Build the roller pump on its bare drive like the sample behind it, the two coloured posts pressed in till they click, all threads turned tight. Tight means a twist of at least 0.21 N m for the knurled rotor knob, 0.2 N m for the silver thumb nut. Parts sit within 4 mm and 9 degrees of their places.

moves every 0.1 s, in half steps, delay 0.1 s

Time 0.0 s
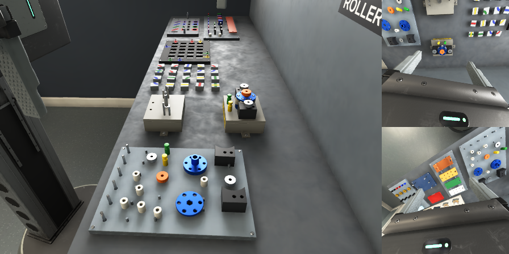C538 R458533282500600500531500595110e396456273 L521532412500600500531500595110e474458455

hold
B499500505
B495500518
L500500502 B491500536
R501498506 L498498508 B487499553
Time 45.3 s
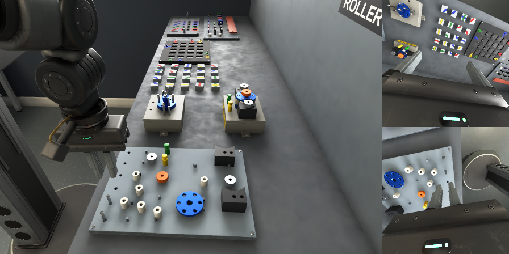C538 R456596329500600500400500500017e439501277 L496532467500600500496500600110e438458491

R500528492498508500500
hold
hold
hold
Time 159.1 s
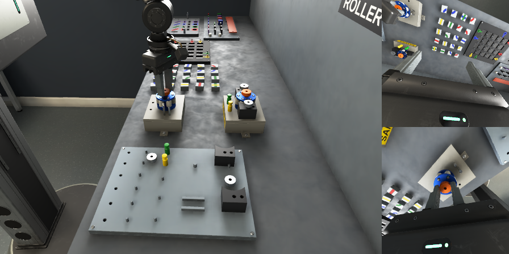C538 R479592408499600500436500424026e463500353 L496532467500600500496500600110e438458491

R500498498498628500500e499496504
R500498498498628500500e499496504
R500498502500630500500e500498502
R500498502500630500500e500502498
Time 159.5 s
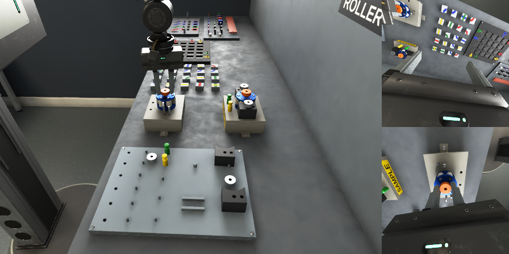C538 R479592408500600500401500487027e463500354 L497532467500600500496500600110e438458491

R502498500500630498500e500502500
R500498500500630500500e500502498
R500500498500616500500
R500500498500588500500
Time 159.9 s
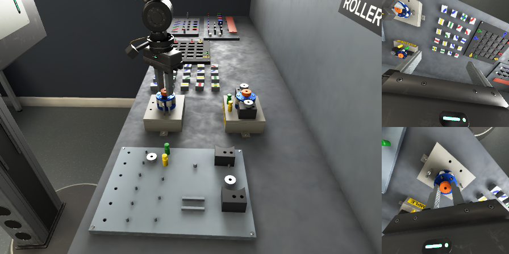C538 R479592408500600500433500574028e463500353 L497532467500600500496500600110e438458491

R500500498500556500500
hold
R500500500500508500500
hold
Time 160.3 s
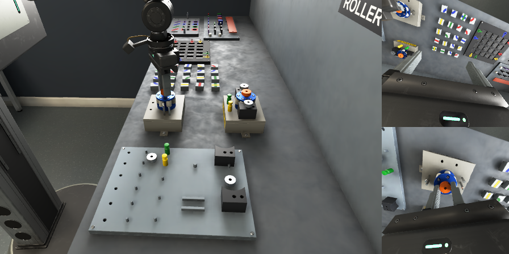C538 R479592408500600500460500592026e464503353 L496532467500600500496500600110e438458491

hold
R500500500500502500510
R500500500500502500507
hold
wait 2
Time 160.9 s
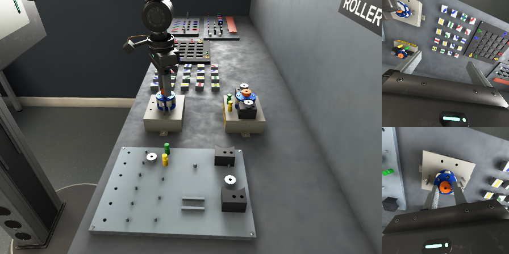C538 R479592408500600500461500592033e464503353 L497532467500600500496500600110e438458491

hold
R500482498500488500500
R505464493500476500500e495466495
R525460466500466500500e495458475
R545472437500462500527e497464455
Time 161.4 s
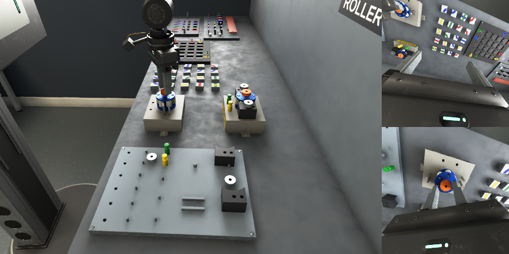C538 R480589408500600500454500589033e463500352 L497532467500600500496500600110e438458491

R561486414500460500500
R569494407500458500500
R572502404500456500500
R572502404500456500500
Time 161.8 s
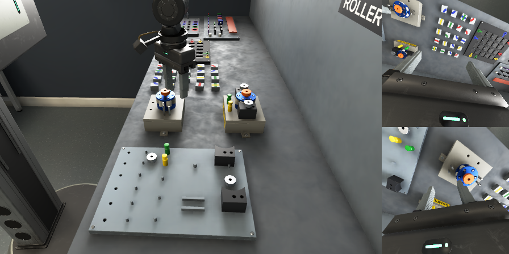C538 R489585396500600500435500576055e463495342 L496532467500600500496500600110e438458491

R569508405500456500500
R569514407500454500500
R569524407500454498500e502510480
R568532409500456498500e505522487
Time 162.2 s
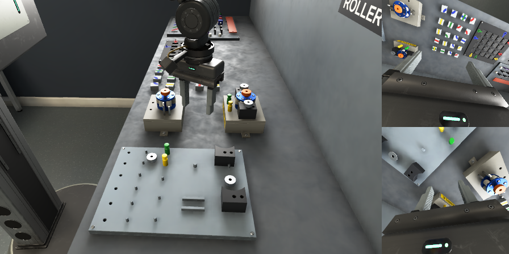C538 R504586375499600500413499550060e463495334 L496532467500600500496500600110e438458491

R561544416498458498500e508544489
R552554431498460500500e511562498
R533556455500464500500e509560504
R519546477500468500500e506544499
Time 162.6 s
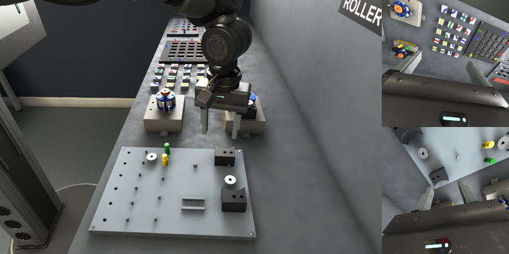C538 R517594358500600500403500523060e464503332 L497532467500600500496500600110e438458491

R506528491498480498500e503524496
Re501510496
hold
R500500502500500500500
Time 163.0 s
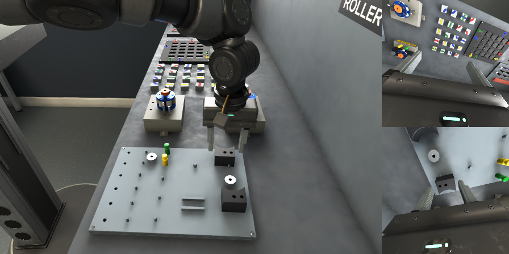C538 R519601355500600500400500509060e465509332 L497532467500600500496500600110e438458491

hold
R500500500
R498506500
R498518500
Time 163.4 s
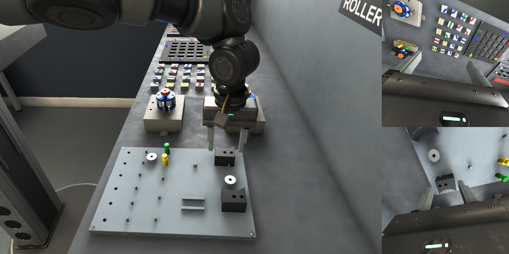C538 R519601355500600500400500509060e465509333 L497532467500600500496500600110e438458491

R500528502
R500534502
R500526500
R500514500
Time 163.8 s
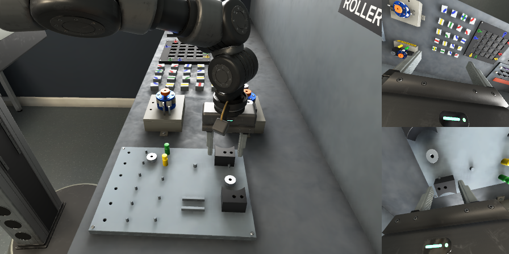C538 R519605356500600500400500509060e465512333 L497532467500600500496500600110e438458491

hold
hold
R500498500500500500460
R500500500500500500460
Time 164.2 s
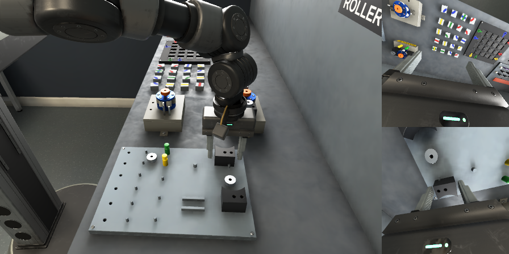C538 R519607356500600500400500509060e465514334 L497532467500600500496500600110e438458491

R500500500500500500460
R498500500500500500460
R498500500500500500490
R500500500500500500490
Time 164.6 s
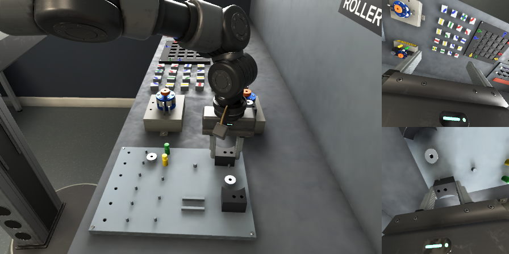C538 R519607356500600500400500509047e465513334 L497532467500600500496500600110e438458491

R500500500500500500490
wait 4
R500480500
R498458502
R489428512
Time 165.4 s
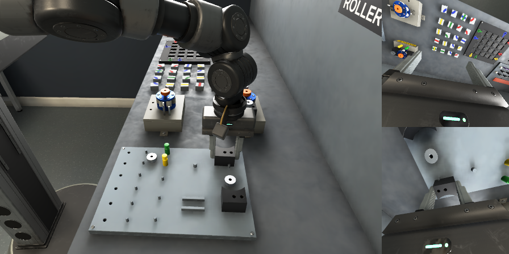C538 R519607356500600500400500509047e465513333 L497532467500600500496500600110e438458491

R475412524500498500500
R460404539
R447410551
R437422563500498502500
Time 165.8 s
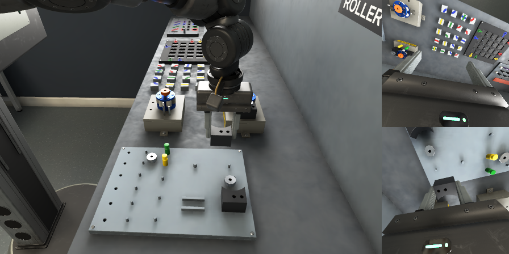C538 R516593359501600500400501508047e464501330 L497532467500600500496500600110e438458491

R431434570e487444504
R426446575e486440518
R422456579e486444522
R417466584500498500500
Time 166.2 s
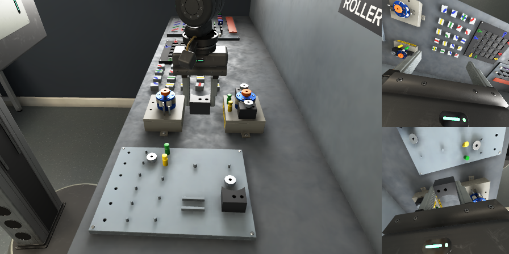C538 R502577372501600500400501507047e461490330 L497532467500600500496500600110e438458491

R419476584
R418488586e496480544
R424504577502498502500e494482550
R444540556e504510542
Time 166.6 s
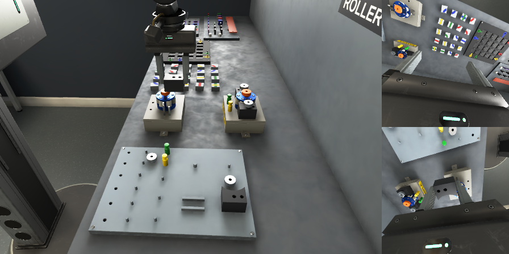C538 R486572389501600500400501506047e460484336 L496532467500600500496500600110e438458491

R470572529e515544525
R490578508e518552512
R500560500
R502530498
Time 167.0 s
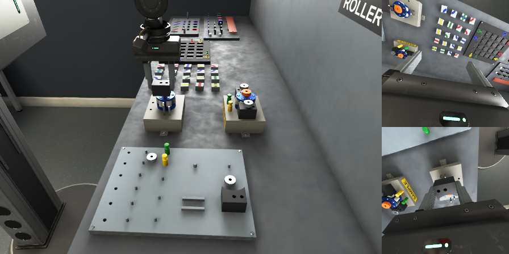C538 R479581396500600500400500505047e461489343 L496532467500600500496500600110e438458491

R498510500
hold
hold
hold
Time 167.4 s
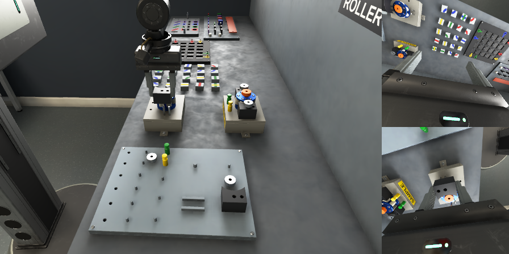C538 R479587396500600500400500505047e462492343 L497532467500600500496500600110e438458491

R502516498
R502530500
R500542502
R500544500
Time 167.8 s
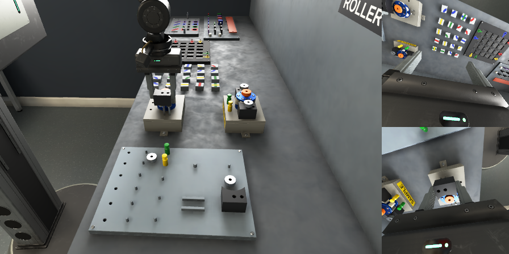C538 R479590396500600501400500505048e463494343 L497532467500600500496500600110e438458491

R500544500
R500538500
R500524500
hold
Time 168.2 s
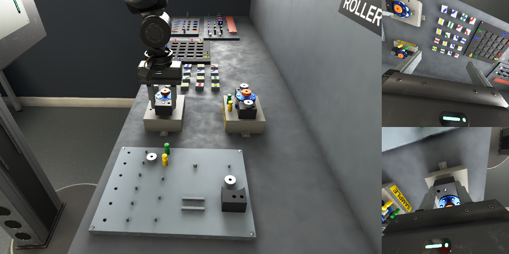C538 R479597396500600500400500505047e464500344 L497532467500600500496500600110e438458491

hold
R500500500500500500510
R500500500500500500508
hold
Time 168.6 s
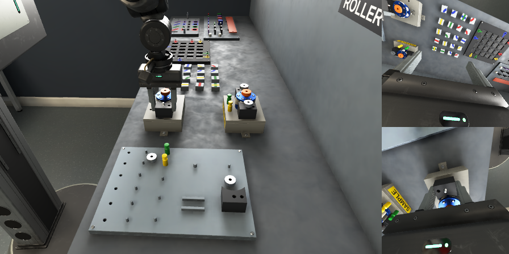C538 R479599396500600500400500505047e464501344 L497532467500600500496500600110e438458491

hold
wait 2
R498482500
R500462500
R500432500e489446496
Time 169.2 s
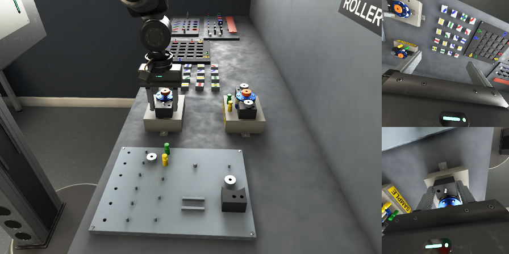C538 R479599396500600500400500505055e464500344 L497532467500600500496500600110e438458491

R501418494
R517422467
R535446437
R550474412
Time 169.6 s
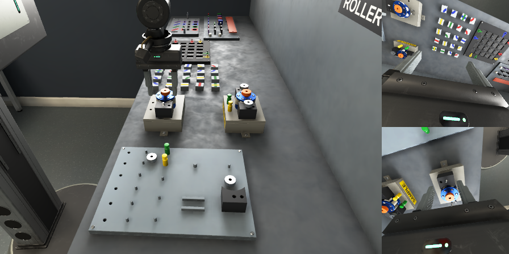C538 R480584395500600500400500505055e462490341 L496532467500600500496500600110e438458491

R556492401500500500505
R557500397
R556500399e490496445
R553500402
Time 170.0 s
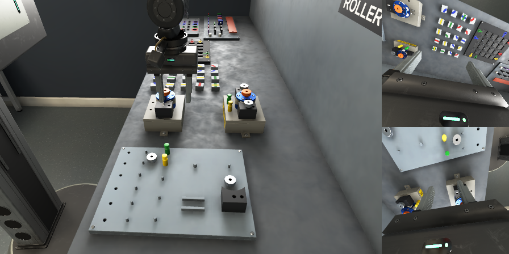C538 R489581379500600501400500505055e460488327 L497532467500600500496500600110e438458491

R556502401
R556506401
R556514399
R556518399e502530470
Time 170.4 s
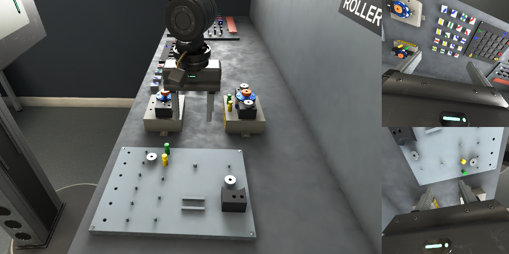C538 R500581360500600500400500505060e459488318 L496532467500600500496500600110e438458491

R553524402e505536476
R553534404e507546483
R550542410e510556490
R544554421
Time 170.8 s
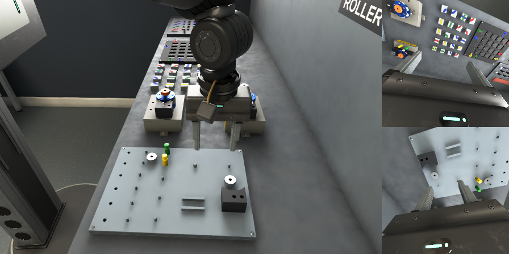C538 R512586338500600500400500505060e459495313 L497532467500600500496500600110e438458491

R537562434
R524558458e510558510
R512546478
R505526493
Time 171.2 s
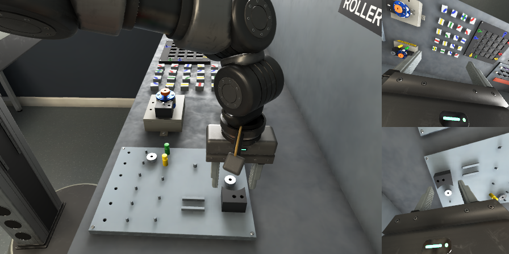C538 R519596325500600501400500505060e461507314 L497532467500600500496500600110e438458491

hold
hold
hold
hold
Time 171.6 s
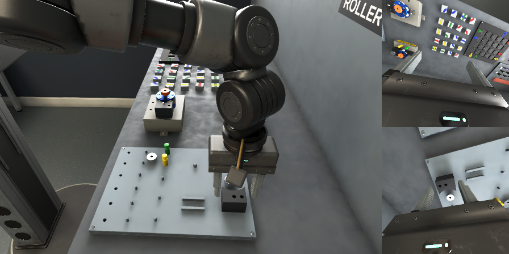C538 R520601323500600500400500505060e462510314 L497532467500600500496500600110e437458491

R500504502
R498508502
R498518502
R500526502
R500530500
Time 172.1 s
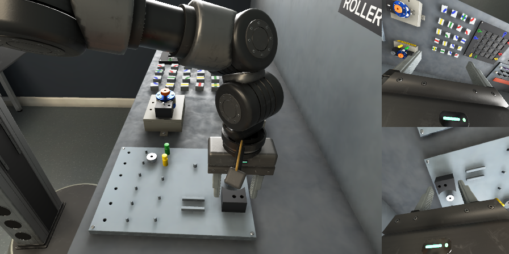C538 R520602324500600500400500505060e462511314 L497532467500600500496500600110e437458491

R500526500
hold
hold
R500498500
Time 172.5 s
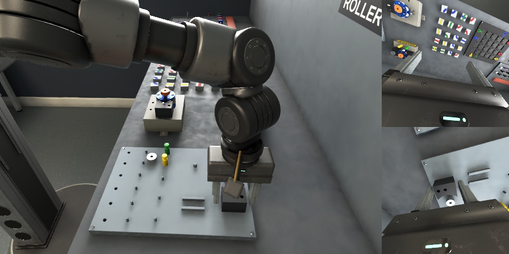C538 R520607324500600500400500505060e462515315 L497532467500600500496500600110e437458491

R500500500500500500460
R500500500500500500460
R500500500500500500460
R500500500500500500460
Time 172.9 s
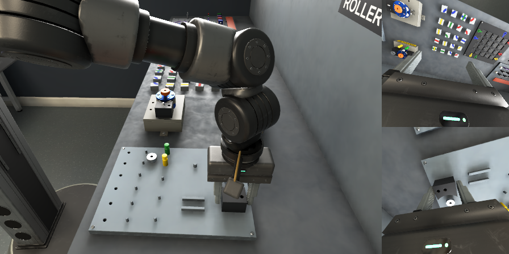C538 R520607324500600500400500505048e462515315 L497532467500600500496500600110e437458491

R500500500500500500490
R500500500500500500490
R500500500500500500490
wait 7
R500480500500478500500
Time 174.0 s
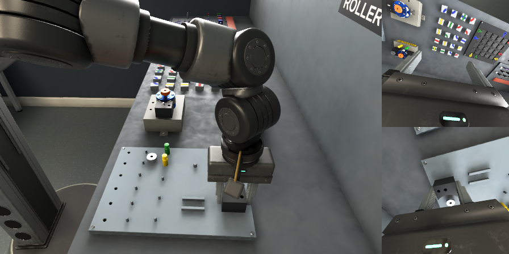C538 R520607324500600500400500505047e462515315 L497532467500600500496500600110e437458491

R497458504500454500500e497470493
R492430519500438500500e494452489
R483418537500434500500
R474414558500428500500
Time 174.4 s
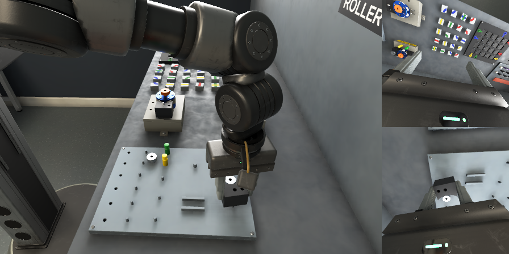C538 R520600325500600500402500481047e462510314 L497532467500600500496500600110e438458491

R469420574500424500500
R463432588500422502500
R461444596500420502500
R458452600500418502500
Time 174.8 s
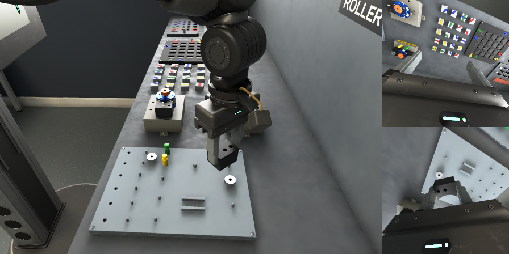C538 R514585338501600500424500435047e460496314 L496532467500600500496500600110e438458491

R458458600500416500500
R458464604500412500500
R455470605502412500500e495454556
R455474607502412500500
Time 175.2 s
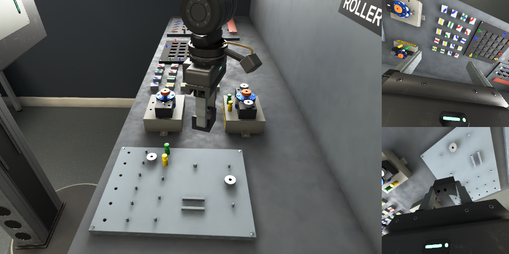C538 R507577355500600499464500407047e459487322 L497532467500600500496500600110e438458491

R455478607500412500500
R457482608500414500500
R456486610500414500500
R456490610502416500500
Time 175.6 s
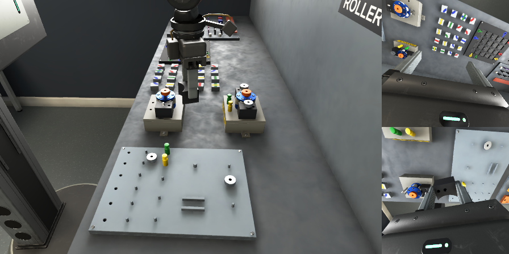C538 R497572379500600500530499405047e458479335 L497532467500600500496500600110e438458491

R455494607500418500500
R452496609500420502500
R455498607500424500500
R457504608502428500500
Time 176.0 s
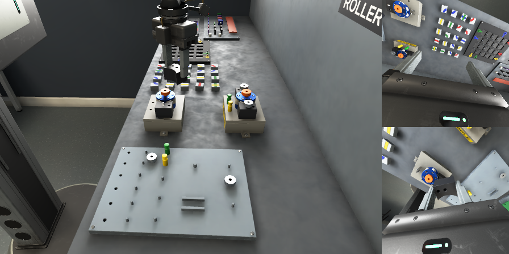C538 R489571397500600500572500431047e456476352 L497532467500600500496500600110e438458491

R460518600502430500500
R471548568500434500500
R486576532500442500500e514554531
R497576507500464500500e526566505
